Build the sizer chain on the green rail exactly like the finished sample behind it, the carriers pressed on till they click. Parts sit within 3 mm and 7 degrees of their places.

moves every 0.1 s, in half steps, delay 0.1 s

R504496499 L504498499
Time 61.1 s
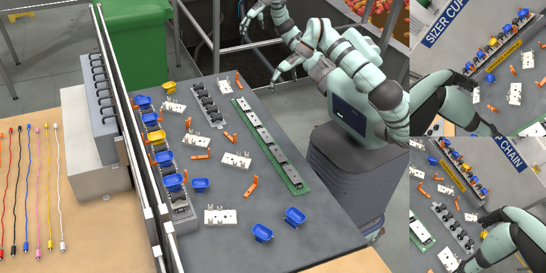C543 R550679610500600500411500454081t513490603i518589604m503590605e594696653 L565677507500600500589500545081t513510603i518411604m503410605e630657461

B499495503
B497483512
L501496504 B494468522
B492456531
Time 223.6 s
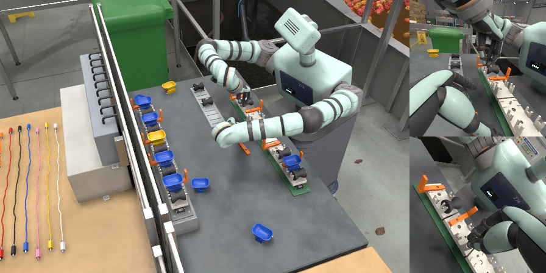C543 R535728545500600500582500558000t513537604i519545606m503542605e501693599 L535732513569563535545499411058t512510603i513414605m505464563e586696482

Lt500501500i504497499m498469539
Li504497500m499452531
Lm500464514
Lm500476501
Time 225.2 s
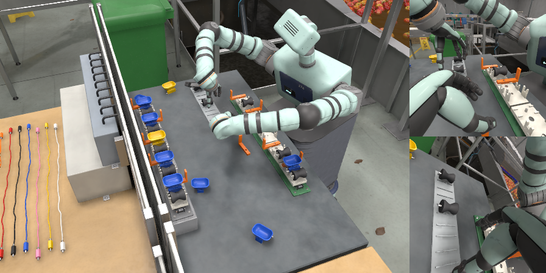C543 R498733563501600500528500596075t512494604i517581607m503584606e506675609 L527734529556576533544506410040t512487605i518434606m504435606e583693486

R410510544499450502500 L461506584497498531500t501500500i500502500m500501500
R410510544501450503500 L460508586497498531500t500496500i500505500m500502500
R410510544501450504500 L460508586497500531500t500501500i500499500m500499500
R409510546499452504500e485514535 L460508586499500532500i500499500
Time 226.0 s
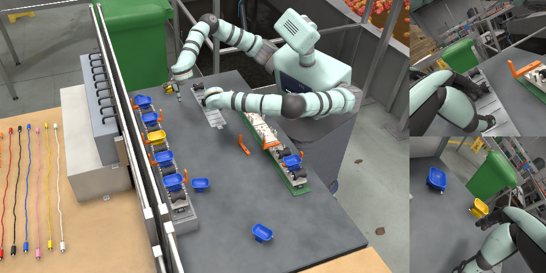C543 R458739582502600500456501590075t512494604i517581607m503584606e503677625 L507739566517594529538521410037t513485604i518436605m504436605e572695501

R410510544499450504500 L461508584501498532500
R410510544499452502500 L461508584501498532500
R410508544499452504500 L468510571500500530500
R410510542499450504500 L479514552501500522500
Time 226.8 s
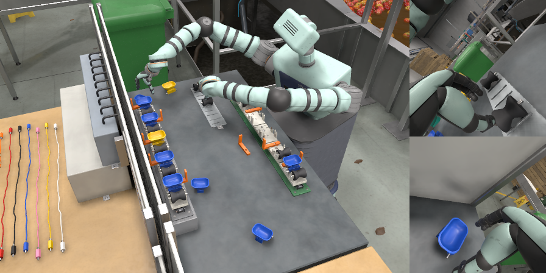C543 R424744598501600500412501548075t512494604i517581607m503584606e499687638 L495744587490595529531530410037t513485604i518436605m504436605e566700514

hold
hold
hold
hold
R503496497
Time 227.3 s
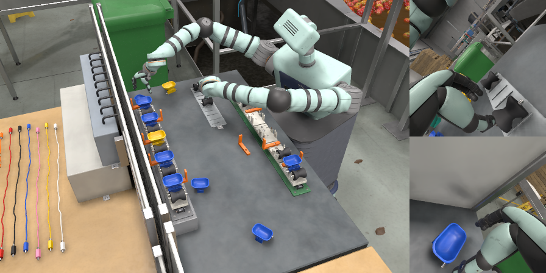C543 R423745599500600500411500547075t512494604i517581607m503584606e499688639 L495744587490595529531531410037t513485604i518436605m504436605e566700514

R506496496 L505498498
hold
hold
L503496499
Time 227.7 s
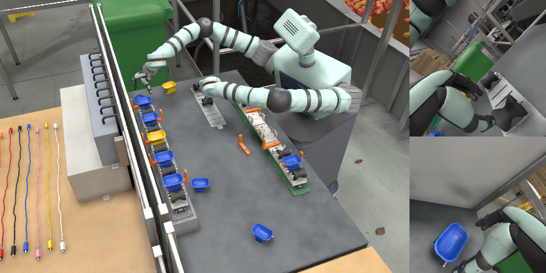C543 R423745598500600500411500547075t512494604i517581607m503584606e499688639 L495744587490595529531531410037t513485604i518436605m504436605e566700514

hold
L512500502
L527510508
L531524507
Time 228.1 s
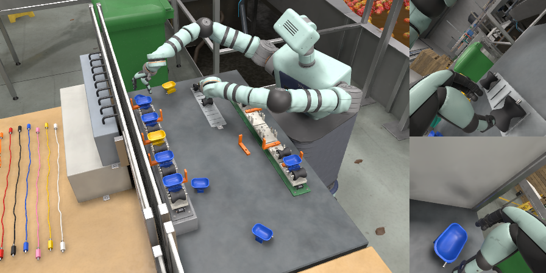C543 R423745598500600500412500547075t512494604i517581607m503584606e499688639 L498747588490595529531531410037t513485604i518436605m504436605e567699512

L519542505
L508544501
L503530499
L503512499
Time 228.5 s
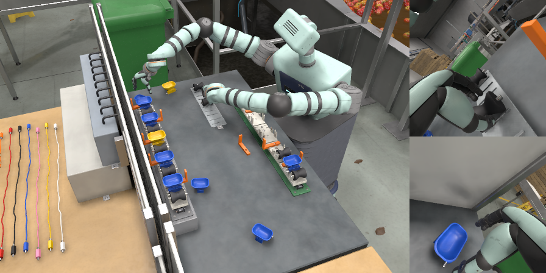C543 R423745598500600500412500547075t512494604i517581607m503584606e499688639 L499755588490595529531531410037t513485604i518436605m504436605e566704511

L504502501
hold
hold
hold
R503496499 Lt500495500i500505500m500505500
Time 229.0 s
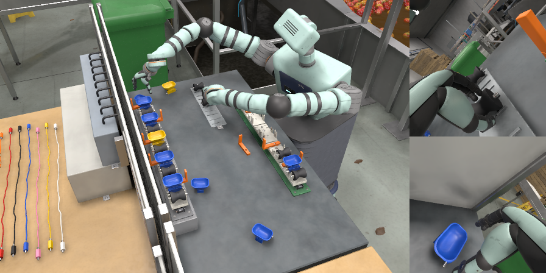C543 R423745598500600500412500547075t512494604i517581607m503584606e499688639 L500755588490595529531531410037t513485604i518436605m504436605e566704511

L504498499
Li500505500m500505500
Lt500496500i500505500m500505500
Li500505500m500502500
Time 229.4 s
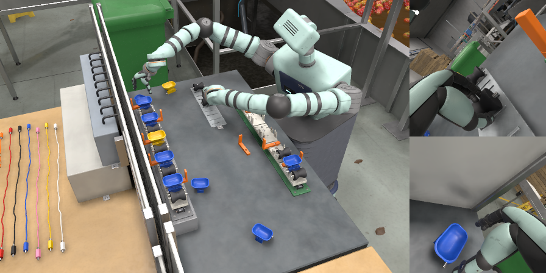C543 R423745598500600500412500547075t512494604i517581607m503584606e499688639 L500755588490595529531531410026t513481604i518442605m504441605e566704511

Lt500497500m500499500
Lt500501500i500502500m500501500
Lt500492498i500506498m500504499
Lt501485496i500512496m500507498
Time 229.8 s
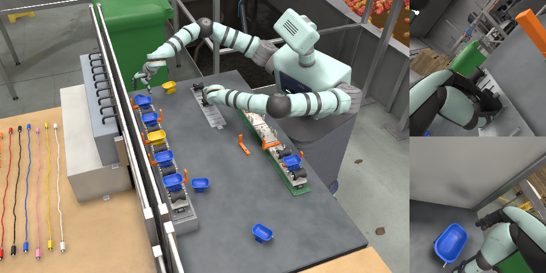C543 R423745598500600500412500547075t512494604i517581607m503584606e499688639 L500755588490595529531531410022t513479604i518444605m504442605e566704511

Lt501484496
L505484498t502484496i499511497m500506498
L506458496
L519440483t502483495i499512496m500506498
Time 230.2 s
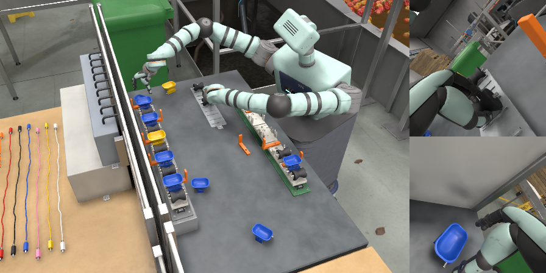C543 R423745598500600500411500547075t512494604i517581607m503584606e499688639 L500750587490595529531531410021t513478604i517445605m504443605e567702511

L540438459
L561450437t501481494i500513496m500506498
L572468424t502479493i500514496m500507498
L576480421t502477492i500515495
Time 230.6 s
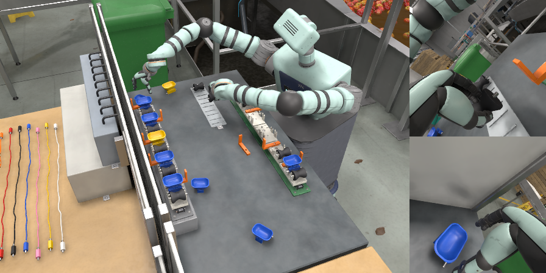C543 R423745598500600500412500547075t512494604i517581607m503584606e499688638 L511742575489595529531531410020t513478604i517446605m504444605e576692496

L575482423499502497500
L573480422
L573478422m500508497
L575476423
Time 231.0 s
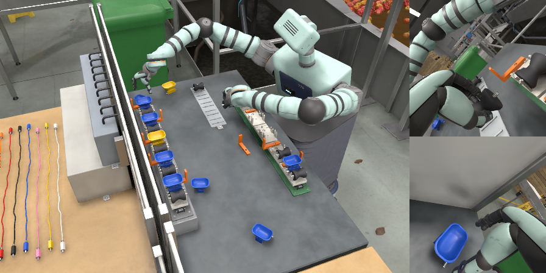C543 R423745598500600500412500547075t512494604i517581607m503584606e499688639 L529737556489595529531531410020t513477604i517446605m503444605e592687480

L575476423
L576478421
L576478421
L575478423
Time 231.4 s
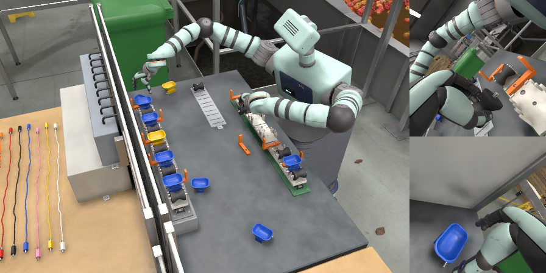C543 R423745598500600500412500547075t512494604i517581607m503584606e499688639 L545733539489595529531531410020t513477604i517446605m503444605e613686468

L573478422
L573484422
L573496422
L562512435
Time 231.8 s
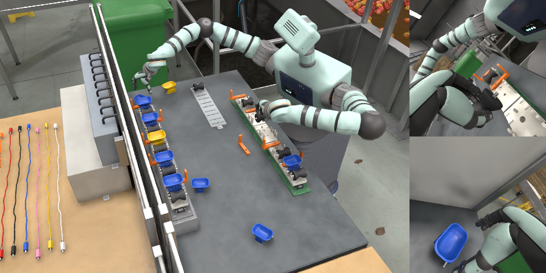C543 R423744598500600500412500547075t512494604i517581607m503584606e499688639 L560731523489595529531531410020t513477604i517446605m503444605e635688462

L538530461
L517532483
L506518496
hold
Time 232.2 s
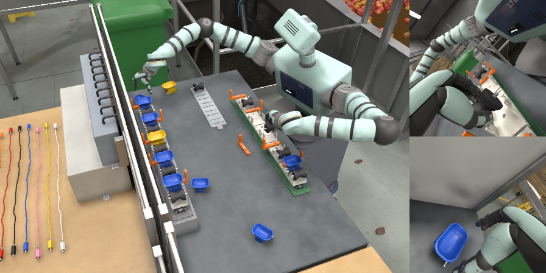C543 R423745598500600500412500547075t512494604i517581607m503584606e499688638 L563737519490595529530531410020t513477604i517446605m503444605e640691461

hold
hold
hold
hold
L500496500
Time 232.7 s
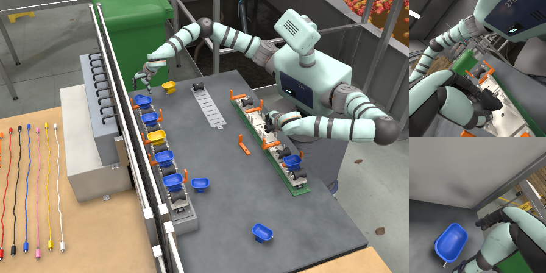C543 R423744598500600500412500547075t512494604i517581607m503584606e499688638 L563737519490595529531530410020t513477604i517446605m503444605e640691461

hold
hold
L501498503
Lt501478492
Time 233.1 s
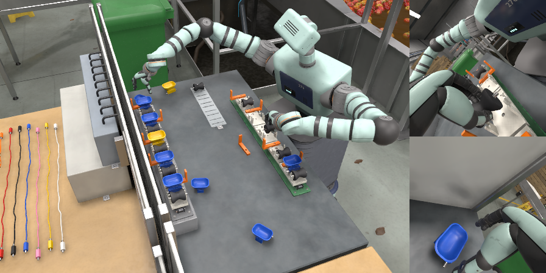C543 R423744598500600500412500547075t512494604i517581607m503584606e499688638 L563737519490595529531530410020t513477604i517446605m503444605e640691461

R502498501 L502498501501500498500
R495506490500498500500 L501504503505504487500
R489516477 L499510504509506476500
R490528481 L494510500508504479500
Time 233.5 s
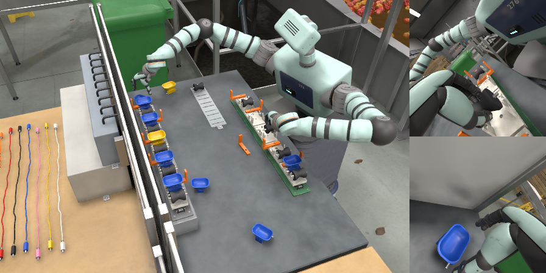C543 R421748595500600500411500546075t512494604i517581607m503584606e498689635 L563738519502594533532531410020t513477604i517446605m503444605e636692461

R496536494 L492508497503502492500
R504528501 L497506501498500506500
R506514502 L503506503495500513500
R504506501 L508510503496500518500
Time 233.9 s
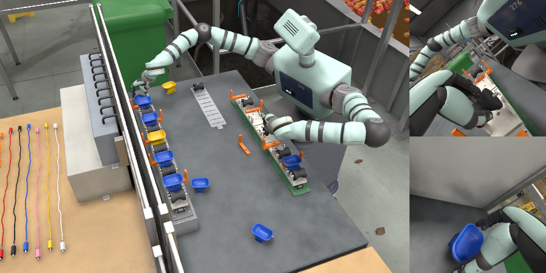C543 R421753595500600500411500546075t512494604i517581607m503584606e497692634 L562740519500595532530531410020t513477604i517446605m503444605e634693461

L510516502495500519500
L508518501495500513500
L506516502
L504512501
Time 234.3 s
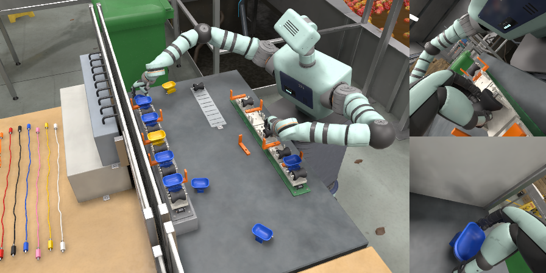C543 R421754595500600500411500546075t512494604i517581607m503584606e496692634 L563745519491595530527531409020t513477604i517446605m503444605e637694460

L502508501
L502504501
hold
hold
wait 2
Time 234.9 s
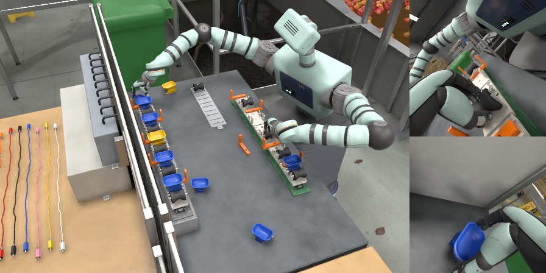C543 R421754595500600500411500546075t512494604i517581607m503584606e496692634 L563746519491595530527531409020t513477604i517446605m503444605e637695460

hold
R503494503
hold
R502496501
hold
Rt500503501i500505499m500499500 Lt501482494i500512496m500506498
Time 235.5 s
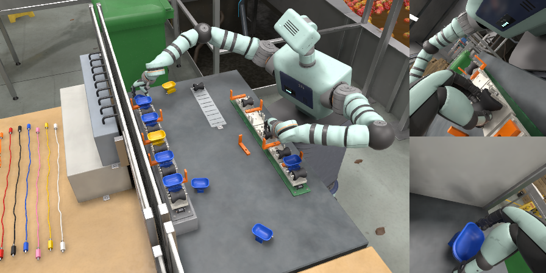C543 R421754595500600500411500546075t512494604i517581607m503584606e496692634 L563746519491595530527531409020t513477604i517446605m503444605e637695460

R503498499t500506501i500502499m500496500 Lt500493498i500505499m500502499
R503498499500502500500t500505500i500501499 L502496501t500501500i500499500m500499500
Ri500500499m500496500 Lt500501500i500499500m500499500
Rt500502500i500502499m500496500 Lt500501500i500498500m500498500
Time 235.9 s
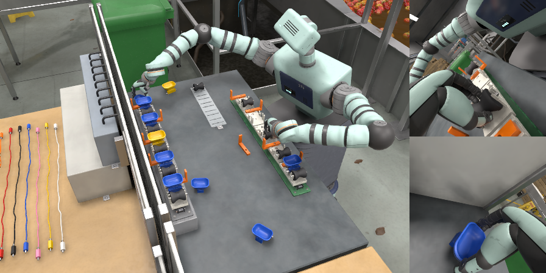C543 R421754594500600500411500547068t512500605i517579607m503580606e496692634 L563746519491595530527531409024t512479604i517444606m503442605e637695460

R504496501t500504500m500496500 Lt500502500i500498500m500498500
Ri500508498m500495500 L503494503t500504500i500494500m500495500
Rt500499500m500495500 L504474501t500504500m500496500
Rt500499500m500500499 L500452500500502500500i500497500m500498500
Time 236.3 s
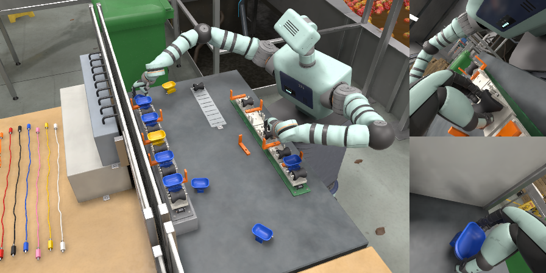C543 R421754594500600500412500547066t513501605i517585606m503576606e496692634 L563744519491595530527531409032t512483604i517439606m503438605e638694460

Rt500508501i500497501m500498500 L488444498496520499500t500501500e465476509
Rt501518500i500490503m500497500 L475450497492540499500
Rt501523499i500487503m500493500 L465474498487550500500
R502496501t500518499i500490502m500490499 L461500496487556500500
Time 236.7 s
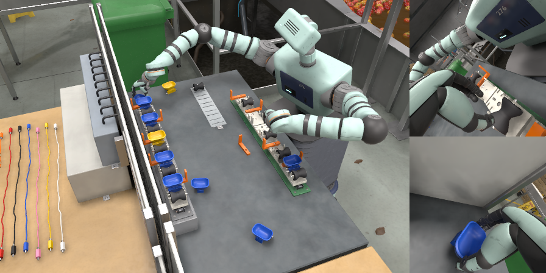C543 R421754595500600500412500547060t513507605i517581607m503577606e496692634 L558735518499597525504525403033t512484604i517438606m503438605e625690463

R504472501t500516498m501488498 L463512497487558502500
R510446502500502500500 L465514498486558503500
R538434501500518500500t500517498m501489499 L467512497488558504500
R569436497500536500500m500490499 L467512497487558506500
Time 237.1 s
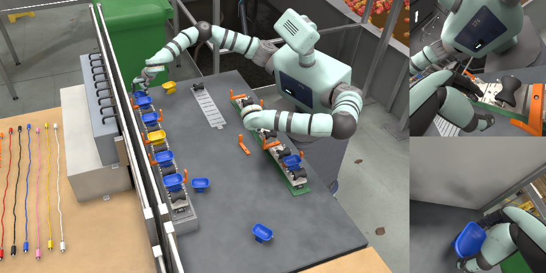C543 R426744594500600499416500555060t513506605i518579607m504576605e498687635 L548738517507599514456515412033t512484604i517438606m503438605e604690470

R590452492500548500500 L465514496486558508500
R601472492503554499500 L466514494488558509500
R605482491503558499500 L466514494490558509500
R605484491501560498500 L468514495491556512500
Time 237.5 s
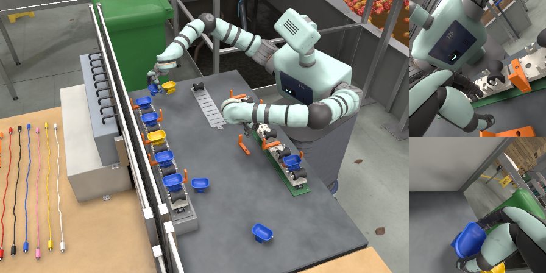C543 R447738593499600500445500583059t513506605i518579607m503576605e502679635 L540742516504600504421506439033t512484604i517438606m503438605e589689482

R607484492501560498500 L476514496492548510500
R607482492501558498500 L484510496493534508500
R607480492501558498500 L492506497496518505500
R608482490501558496500
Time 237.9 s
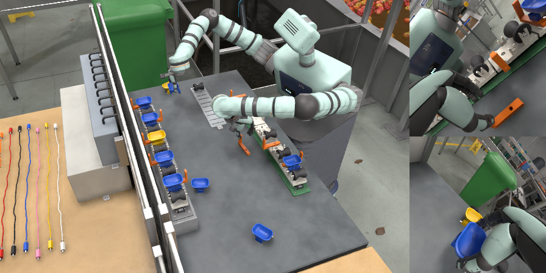C543 R469735591499600499485500599059t513506605i518579607m503576605e505674633 L536744515500600500410500457033t512484604i517438606m503438605e583688489

R606482490501560496500
R605482491501560498500
R607482492501558498500
R607484492501558498500
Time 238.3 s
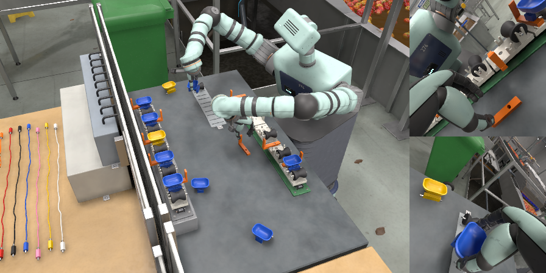C543 R492732589498600500528501596059t513506605i518579607m503576605e506673634 L536744515500600500410500457033t512484604i517438606m503438605e582688489

R605484491501560496500
R603484493501558496500
R585486495501548498500
R565488496501536498500
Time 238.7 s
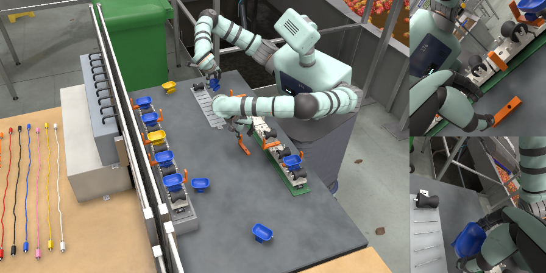C543 R510729588498600500560501580059t513506605i518579607m503576605e503679639 L536744515500600500410500457033t512484604i517438606m503438605e582688489

R559488496499532496500
R559490496499532497500
R574488495501540498500
R593488491501552498500
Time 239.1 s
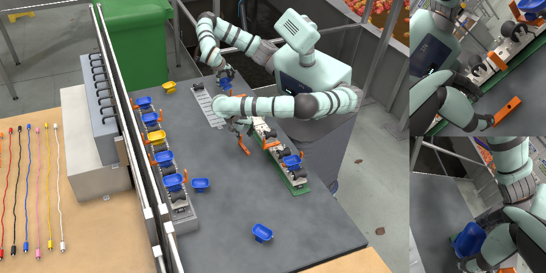C543 R523727587499600500578501562059t513506605i518579607m503576605e502683642 L536744515500600500410500457033t512484604i517438606m503438605e582688489

R597506491499554497500
R587528494499548497500
R556542497499530497500
R522546497499512497500t500518499i499494501m501490499
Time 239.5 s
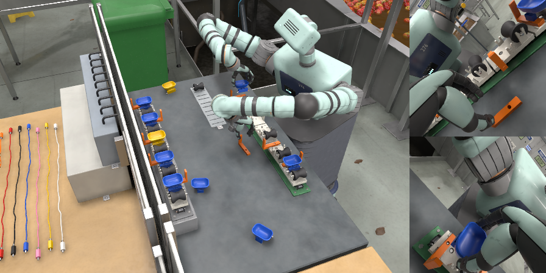C543 R540734586499600500594501533059t513506605i518579607m503576605e501686644 L536744515500600500410500457033t512484604i517438606m503438605e582688489

R507530498
hold
hold
hold
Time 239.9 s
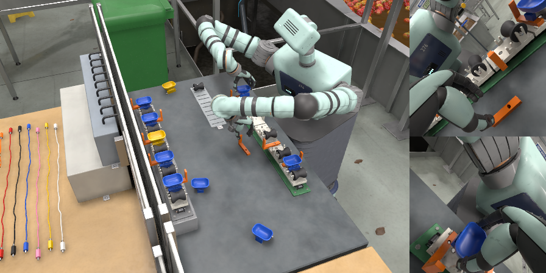C543 R540737586500600500594500533060t513506605i517579607m503576605e500688644 L536744515500600500410500457033t512484604i517438606m503438605e582688489

hold
hold
L504498499
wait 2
R495506496515500488500 L512508485t500498500i501503500m500502500
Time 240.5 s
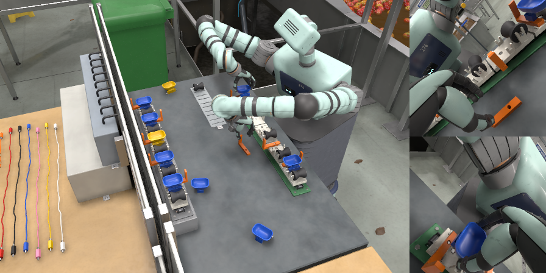C543 R540737586500600500594500533060t513506605i517579607m503576605e500688644 L536744515500600500410500457033t512484604i517438606m503438605e583688489

R489514494525498479500 L519526471502502501500m500501500
R490512492518498485500e490508469 L515556478t501491499i500507499m500503499
R493506495e497500486 L507576492t501500500i500502500m500501500e491540490
R500504500498500506500 L504556501t501493499i500505499m500503500e487532500
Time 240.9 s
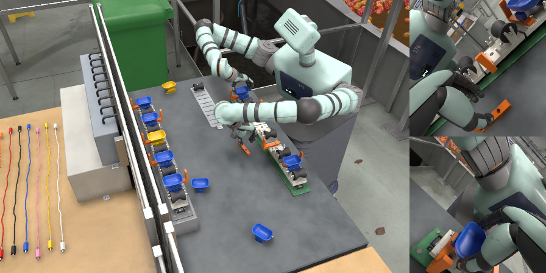C543 R538739585511599512593486533060t512506605i517580607m504577605e498690639 L538754511500600501409500458025t513479604i518443605m503440605e583693485

R505504504495500513500 L503524503t500501500i500498500m500501500
R509504503494500517500 L502508501t499501501m500501500
R510504502494500517500 Lt499503501
R508504501 L503498499
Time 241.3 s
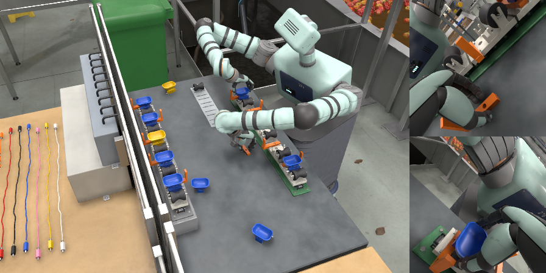C543 R539741585500600509594497534060t512507605i517581607m504577605e499688639 L538760511500600501409500457025t513479604i518442605m503441605e583695485

R506502500499500504500
hold
hold
Rt501512500i500495501m500492500 L502496501497500501500t500497500i500502500m500502500
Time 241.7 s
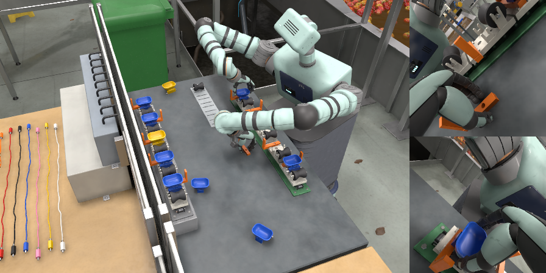C543 R539742585498600508594499534060t512507605i517580607m504577605e499688639 L538760511500600501409500457026t513480605i518442605m503441605e583695485

Rt500504500i500498500m500497500 Lt500494500i500505500m500505500
R502496501t500499500i500501500m500501500
Ri500502500m500502500 Lt500495500i500505500m500505500
R503496499t500499500m500502500 L503498499t500496500i500505500m500505500
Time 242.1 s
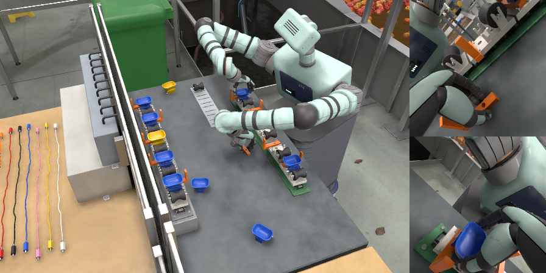C543 R539741585499600508594499534063t512504605i517581607m503578605e499688639 L538760511500600499409499457016t513475605i518446605m503446605e583695485

R503494499t500499500m500502500 Lt500495500i500505500m500505500
R503482499t500498500m500502500 Lt500499500m500505500
R504468501 Lt500495498i500503499m500501499
R504452501 Lt501488496i499506497m500502498
